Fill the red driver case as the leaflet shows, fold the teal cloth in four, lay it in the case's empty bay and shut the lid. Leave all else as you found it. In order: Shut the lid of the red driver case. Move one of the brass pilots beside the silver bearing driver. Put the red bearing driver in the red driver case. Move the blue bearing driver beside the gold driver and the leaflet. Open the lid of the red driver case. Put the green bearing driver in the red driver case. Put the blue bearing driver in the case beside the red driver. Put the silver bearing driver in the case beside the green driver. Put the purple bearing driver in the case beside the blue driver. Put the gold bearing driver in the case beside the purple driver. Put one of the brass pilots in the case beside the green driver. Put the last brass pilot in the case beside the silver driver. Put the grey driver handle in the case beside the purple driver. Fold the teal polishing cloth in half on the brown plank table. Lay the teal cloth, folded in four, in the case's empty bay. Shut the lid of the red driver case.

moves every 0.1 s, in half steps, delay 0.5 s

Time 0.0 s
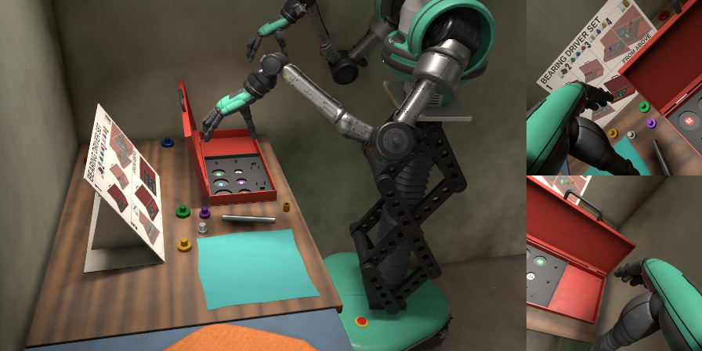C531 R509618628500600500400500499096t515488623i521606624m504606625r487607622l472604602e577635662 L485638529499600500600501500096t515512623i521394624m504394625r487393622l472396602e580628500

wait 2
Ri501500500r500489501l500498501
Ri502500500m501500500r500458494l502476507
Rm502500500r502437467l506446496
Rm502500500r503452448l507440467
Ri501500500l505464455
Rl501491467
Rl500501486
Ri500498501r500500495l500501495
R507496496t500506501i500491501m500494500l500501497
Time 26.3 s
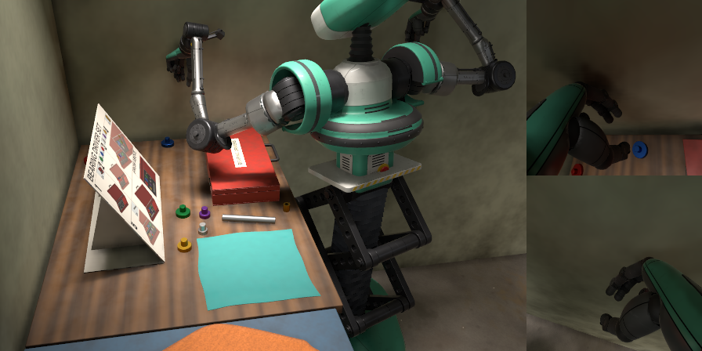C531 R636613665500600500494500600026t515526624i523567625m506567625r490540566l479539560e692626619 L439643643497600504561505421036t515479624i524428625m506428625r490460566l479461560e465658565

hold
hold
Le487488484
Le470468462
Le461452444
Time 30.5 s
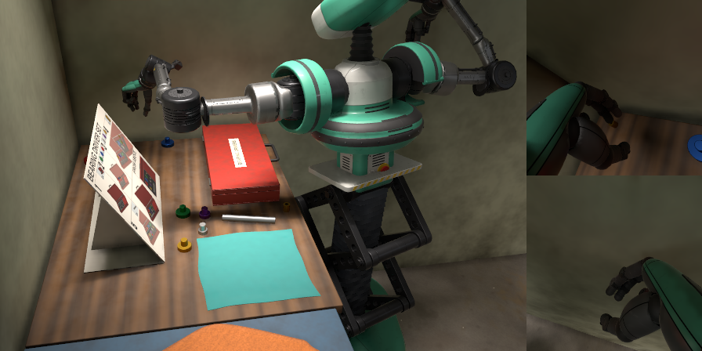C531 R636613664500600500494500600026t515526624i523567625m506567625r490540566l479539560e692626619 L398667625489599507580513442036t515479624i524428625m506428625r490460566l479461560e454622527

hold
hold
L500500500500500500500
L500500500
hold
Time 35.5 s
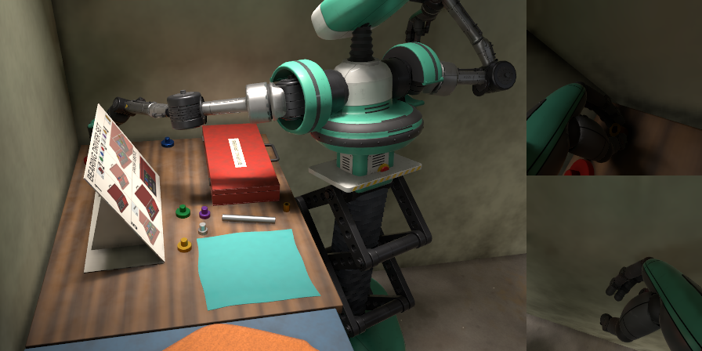C531 R636613664500600500494500600026t515526624i523567625m506567625r490540566l479539560e691626619 L368698628485599508586517452011t516467624i523442625m506440625r490460559l479460554e453633553

Le508526502
Le508528502
Lt500489496m499507497r500498499e509528504
Le510528506
Le512528509
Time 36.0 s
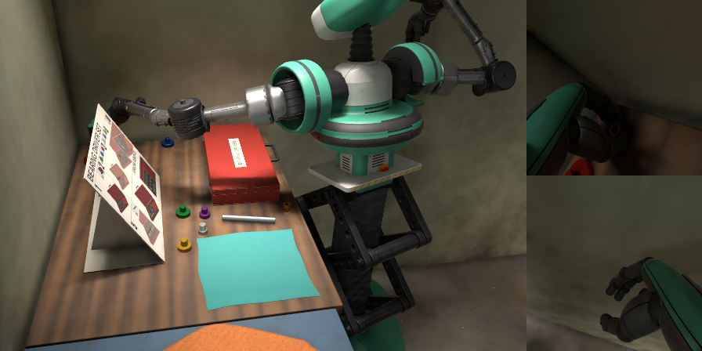C531 R636613664500600500494500600026t515526624i523567625m506567625r490540566l479539560e691626619 L368698628485599508586517452011t516467624i523442625m506440625r490459557l478459552e454640552

L501500502e513530511
Le514528513
Le515528515
Le516526516
L502484499
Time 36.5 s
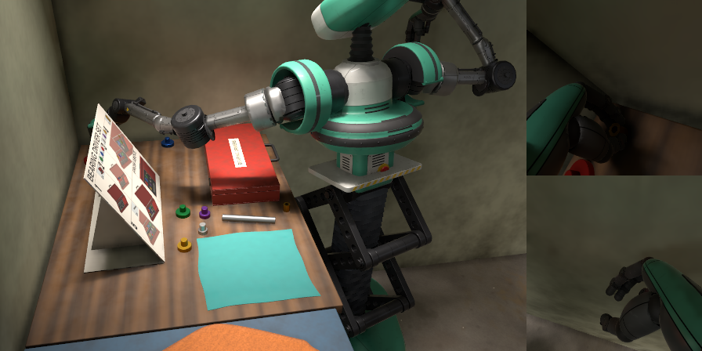C531 R636613664500600500494500600026t515526624i523567625m506567625r490540566l479539560e691626619 L368698628485599509586517452011t516467624i524442625m505440625r490457556l478458551e457647553

L502462499500502500500
L519446490500510500500
L548444476500520500500e498510426
L578452463500530500500t500489497m500508497e504512391
L596460455500536500500t500487496i499505498m500509496e507496374
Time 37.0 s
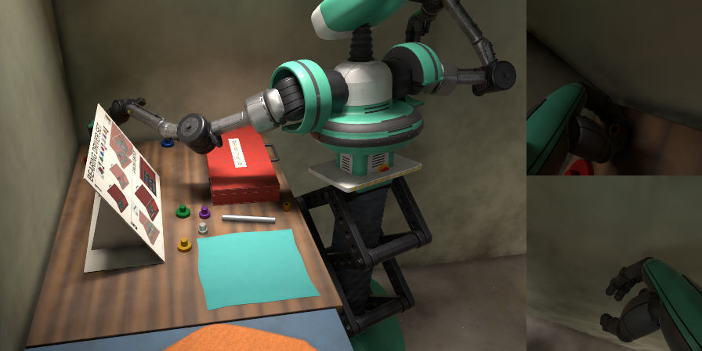C531 R636613664500600500494500600026t515526624i523567625m506567625r490540566l479539560e691626619 L368697628485599509586517452011t516467623i524443625m505440625r490457556l478458551e460653557

L604468453500540500500t500485495i498506498e509478370
L607474454499540498500t500484494m500510495e514466379
L609480454500540496500e530490400
L609484450500542496500e545518419
L610492443500542496500e559538429
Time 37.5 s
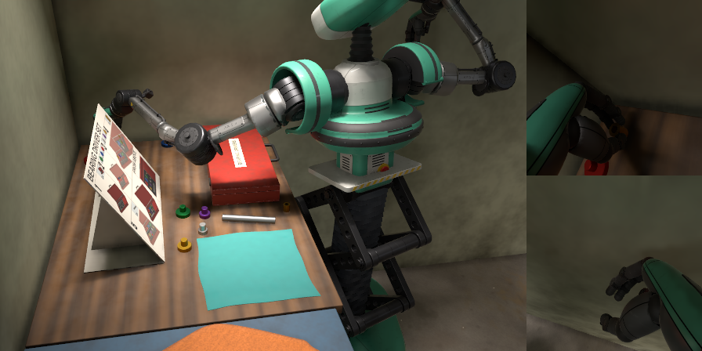C531 R636613664500600500494500600026t515526624i523567625m506567625r490540566l479539560e691626619 L381685622486598511576518438010t516467624i524443625m505440625r490457556l478458551e460653537

L605494438499540498500
L602496433499540498500
L601498430498540496500
L591500421498534496500
L578502410498526496500
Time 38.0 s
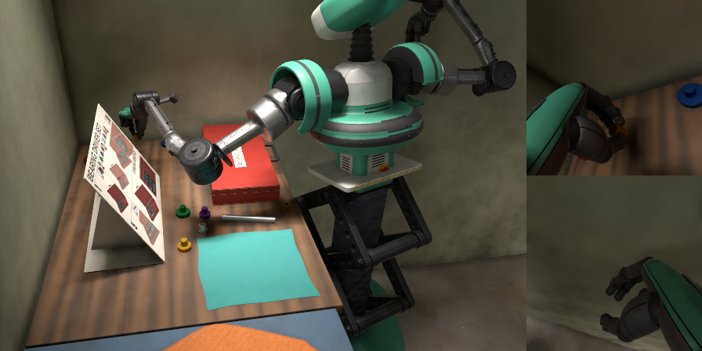C531 R636613664500600500494500600026t515526624i523567625m506567625r490540566l479539560e691626619 L407680609490598516551519416010t516466623i523443625m505440625r490457556l478458551e469654512

L562504396499516498500
L548506387
L537506384
L529506382500502496500
L526508381
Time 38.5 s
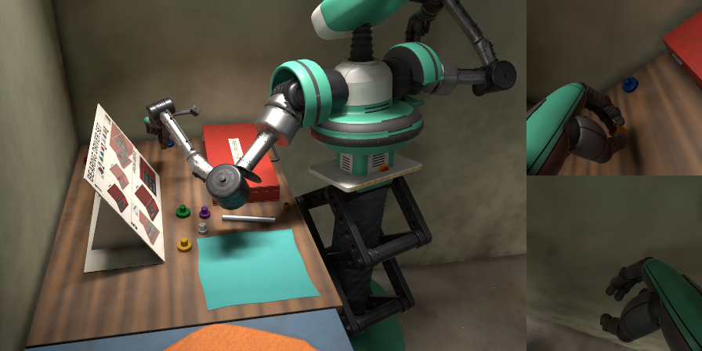C531 R636613664500600500494500600026t515526624i523567625m506567625r490540566l479539560e691626619 L431680591494598517525518405010t516466623i523443625m505440625r490457556l478458551e489663499

L526508381
L528508380
L526510381499500498500t499485495e568488483
L526512381499498498500
L526514381499496498500
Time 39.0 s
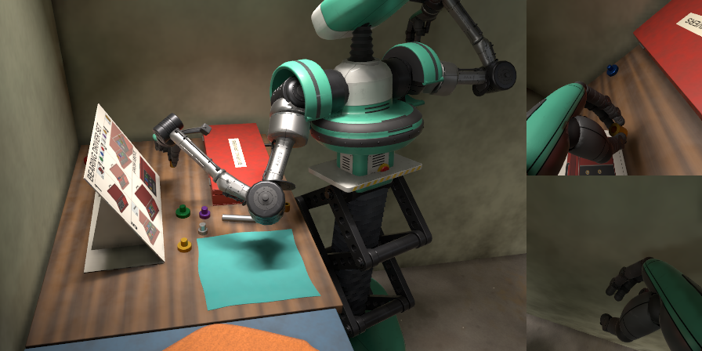C531 R636613664500600500494500600026t515526624i523567625m506567625r490540566l479539560e691626619 L440681562495598518522518404010t516466623i523443625m505440625r490457556l478458551e512667492

L525516382499496498500
L524518385499494498500
L522516402
L516512425502496499500
L508506457
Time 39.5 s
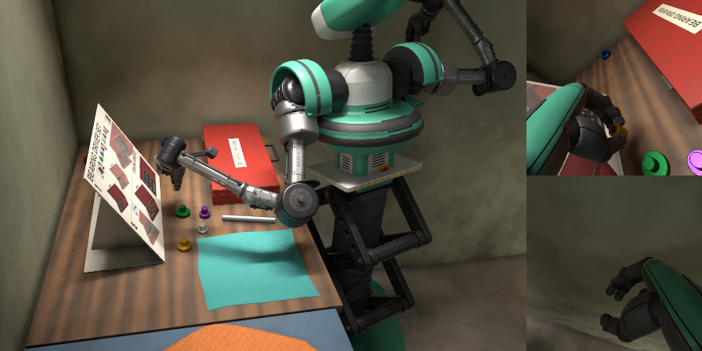C531 R636613664500600500494500600026t515526624i523567625m506567625r490540566l479539560e692626619 L447683533495598517523518404010t515466623i523443625m505440625r490457556l478458551e529665489

L504502482t499488496i500503499m500508497
L501500497497500499500t498490497i500502499m501507497
hold
hold
Lt500489497e503490494
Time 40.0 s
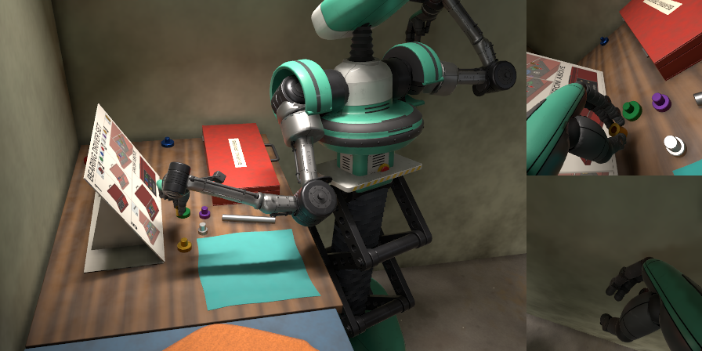C531 R636613664500600500494500600026t515526624i523567625m506567625r490540566l479539560e692626619 L452686512495598518526519405010t515467623i523443625m505440625r490457556l478458551e536664488

Le509468479
Le513444466
L500500500e511432462
Lt501488496e510428465
Lt501486495i499503499m499509496e508428468
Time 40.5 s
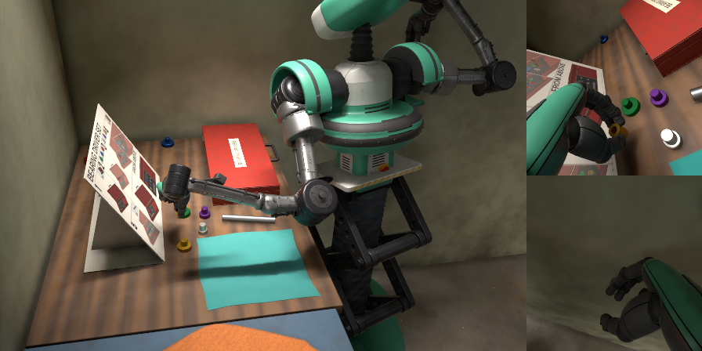C531 R636613664500600500494500600026t515526624i523567625m506567625r490540566l479539560e692626619 L452687511495598517527517405011t514467624i524443625m507439625r490457556l478458551e536663488

Le504426470
Lt501490496i499502499m499508496e503440480
Lt501490497
hold
Lm500507497
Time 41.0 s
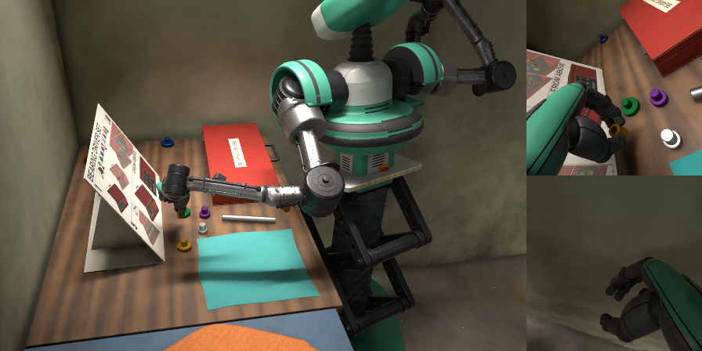C531 R636613664500600500494500600026t515526624i523567625m506567625r490540566l479539560e691626619 L452687511495599516527517405011t514467624i524443625m507439625r490457556l478458551e539647479

hold
hold
L501516502e500518504
L503532501e500540513
L503544501e504556520
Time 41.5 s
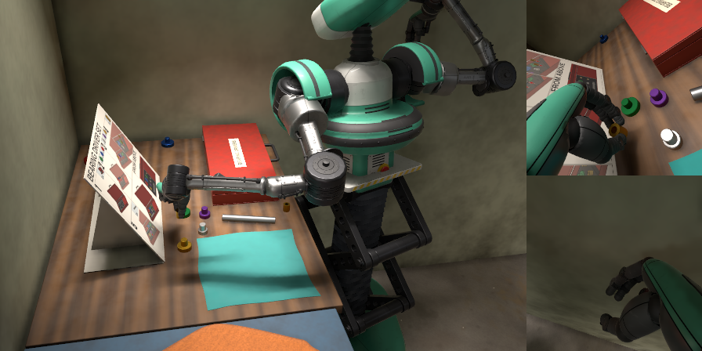C531 R636613664500600500494500600026t515526624i523567625m506567625r490540566l479539560e691626619 L452687511495598517527517405011t515467624i523443624m506440624r490457556l478458551e540639477

L500542500e501556522
L500538500e499544519
L500528500e501532515
L500516500
hold
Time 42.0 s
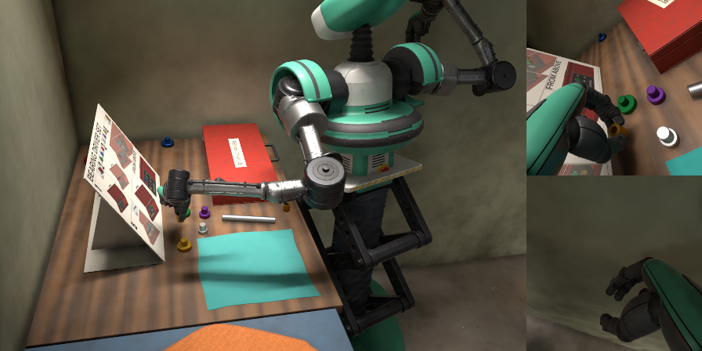C531 R636613664500600500494500600026t515526624i523567625m506567625r490540566l479539560e691626619 L452692511495598517527518405011t515467624i523443625m506440625r490457556l478458551e540646479

hold
hold
L500498500t500494499i500501500m500504499e497508504
L500496500t500499500i500500501m500501500e499514507
Lt500501500i500499500m500499500e499518510
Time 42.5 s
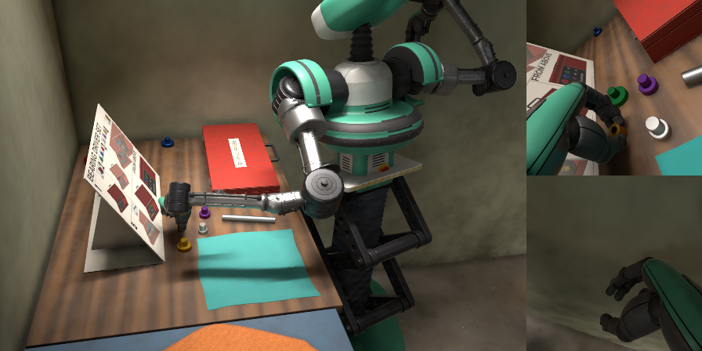C531 R636613664500600500494500600026t515526624i523567625m506567625r490540566l479539560e691626619 L452698511495598517527518405011t515467624i523442625m506440625r490457556l478458551e540653482

L500492500t500501499i500498499m500498499
L500476500t500502499i500498499m500498499e499506503
L500456504t500502500i500497500m500497500e496510505
L496438522t500506501i500492501m500494501r500502504l501502502e489514506
L490432544t500503501i500494501m500496501r500501503l501502503e482506501
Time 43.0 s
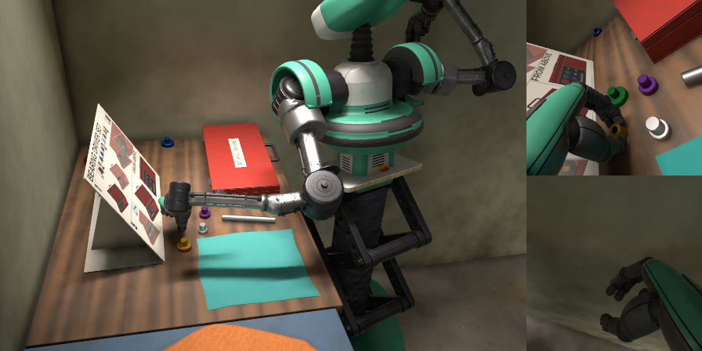C531 R636613664500600500494500600026t515526624i523567625m506567625r490540566l479539560e691626619 L452698511495598517527518405014t515469624i523442625m506439625r490457556l478458551e540655483

L485446577t500507500i500491500m500493500r500502506l500502506
L479464600t500505500i500494500m500495500r500501504
L476476615r500500504
L474478619r500500502l501500502
L472482620500494500500r500500502
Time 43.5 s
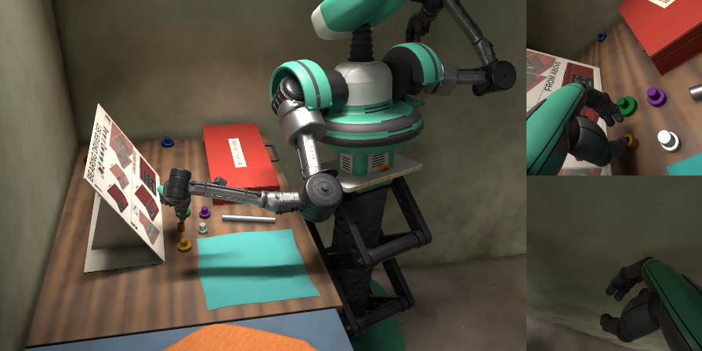C531 R636613664500600500494500600026t515526624i523567625m506567625r490540566l479539560e691626619 L451687515495598517527517405025t515474624i523434625m506433625r490458559l479460553e538657484

L472486620500488500500r500500502l501500502
L471490618501484502500r500500502l500500501e433498502
L471492618503482501500r500501501
L469494619503482501500r500501501
L466492618501482502500
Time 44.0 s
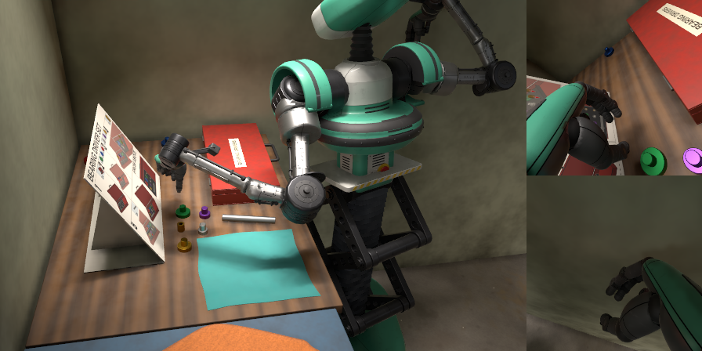C531 R636613664500600500494500600026t515526624i523567625m506567625r490540566l479539560e692626619 L445680543496599516528517405035t515478624i523428625m506428625r490459564l479461558e526658484

L458492611501480502500
L451494602501476502500
L446496581501468502500
L447498561501462502500
L442498545501458502500
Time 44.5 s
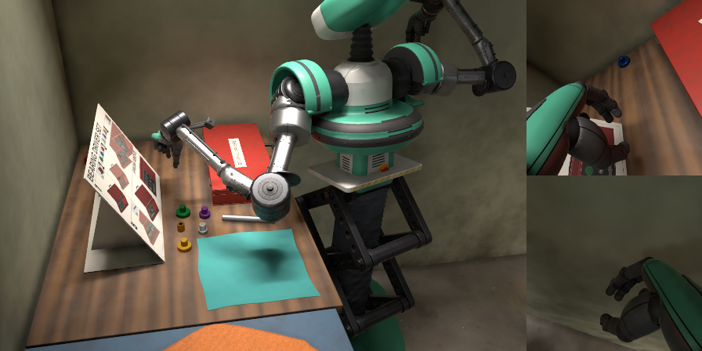C531 R636613664500600500494500600026t515526624i523567625m506567625r490540566l479539560e691626619 L437678572494599515541517410036t515479624i523428625m506428625r490460566l479461559e505657486

L439500538501456502500
L435500535499456503500
L434500534499456503500e438462541
L434500534499456503500e435450544
L433500532501456502500
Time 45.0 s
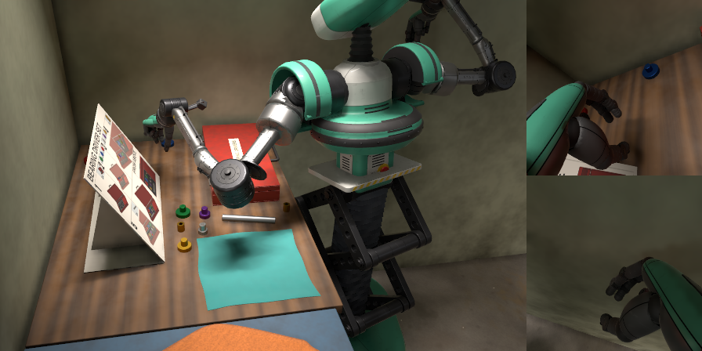C531 R636613664500600500494500600026t515526624i523567625m506567625r490540566l479539560e691626619 L424677591490599513563517424036t515479624i523428625m506428625r490460566l479461559e485653494

L434504529501456502500
L434504525500458500500
L433506518498460501500
Re501500502 L429506511499464503500e454340575
L422510508499464503500e467354598
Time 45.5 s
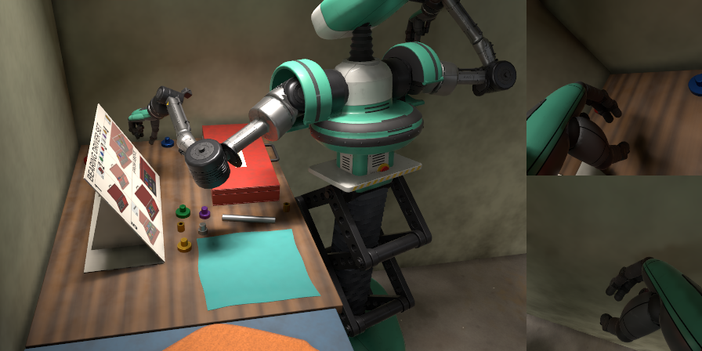C531 R636613664500600500494500600026t515526624i523567625m506567625r490540566l479539560e692626619 L408677600486599509586517452036t515479624i523428625m506428625r490460566l479461559e469643505

Re501500502 L410520510500464500500
L398524514503462501500e483434637
L391532504501458502500
L400526504501462502500
L421522502500470500500
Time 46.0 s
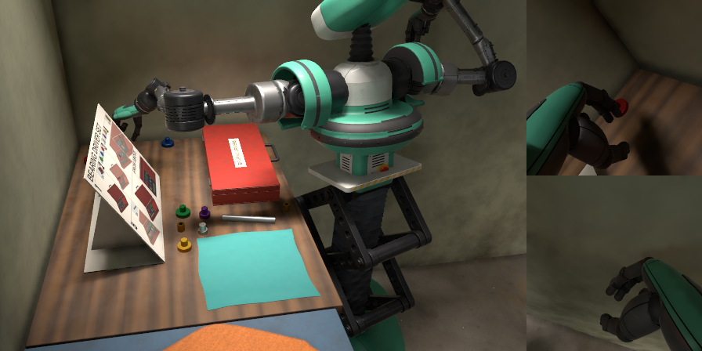C531 R636613664500600500494500600026t515526624i523567625m506567625r490540566l479539560e692626619 L393679603483599503596517480036t515479624i523428625m506428625r490460566l479461559e457617517

L448514501501480502500
L474506498
hold
hold
hold
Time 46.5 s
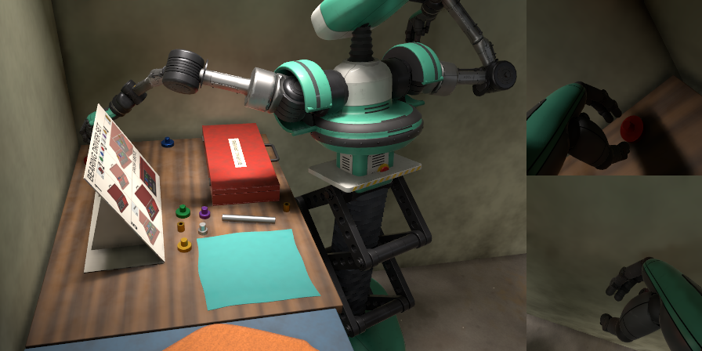C531 R636613665500600500494500600026t515526624i523567625m506567625r490540566l479539560e692626618 L367686605484599497598516514036t515479624i523428625m506428625r490460566l479461559e453606553

hold
hold
hold
L501498497
hold
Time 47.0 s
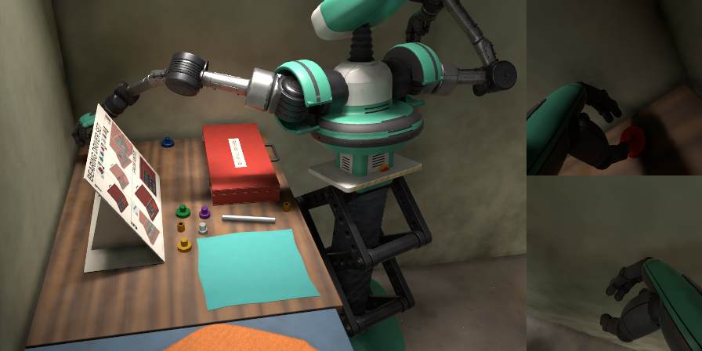C531 R636613664500600500494500600026t515526624i523567625m506567625r490540566l479539560e692626618 L364687605483598497597517518036t515479624i523428625m506428625r490460566l479461559e453609557

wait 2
L501512497500498500500
L503524496
L500534496
L496534497t500498500i500502500m500503500
L495534498t500492500i500508500m500508500
L496528500t500489500i500511500m500512500
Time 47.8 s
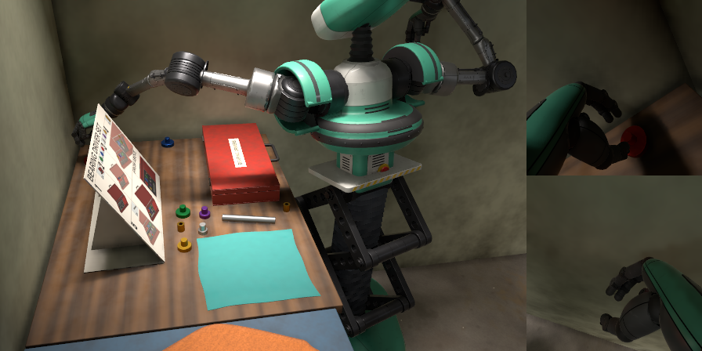C531 R636613664500600500494500600026t515526624i523567625m506567625r490540566l479539560e692626618 L364687604483598497597518518036t515479624i523428625m506428625r490460566l479461559e453609557

L497518499t500489500i500512500m500512500
Lt500492500i500505500m500505500
Lt500502500i500501500
Lt501495498i499502499m500504498r500500499l500500499
Lt501488496i499506498m500508496r500500497l501500497
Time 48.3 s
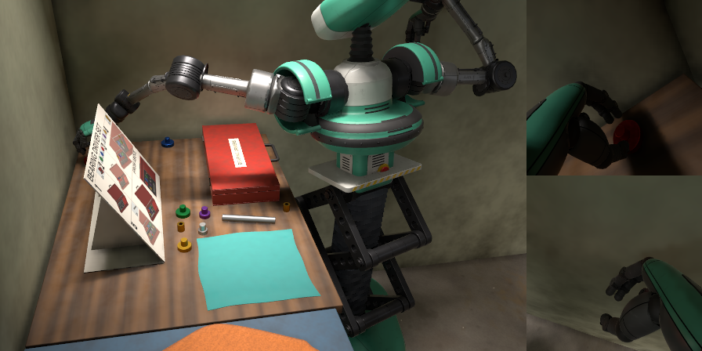C531 R636613664500600500494500600026t515526624i523567625m506567625r490540566l479539560e692626618 L363694604483598497597517519030t515476624i524431625m506431625r490460566l479461559e453612559

Lt502482494i499508497m499510495
Lr500500497l501499497
Lt501486495i499506498m499510496r500500497
L500500500t501489497i499504499m500509497r500500497l500500498
L500488500r500500497l500500498
